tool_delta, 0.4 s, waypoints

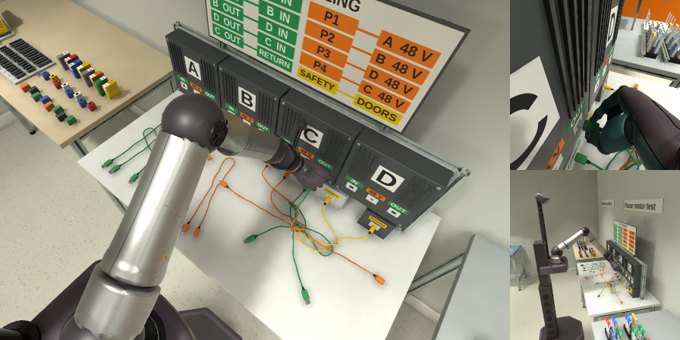R 226 789 523, 31 85 43, 81 -1 -58, 3, tips 15 34 124, 16 59 126, 7 45 62, -10 43 56, -22 42 51. Base. Camera 1760, 2 83 56, 100 -3 0

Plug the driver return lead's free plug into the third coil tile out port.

R511495506500500500497t505529487i506469484m500500500r500500500l500500500 B500500500
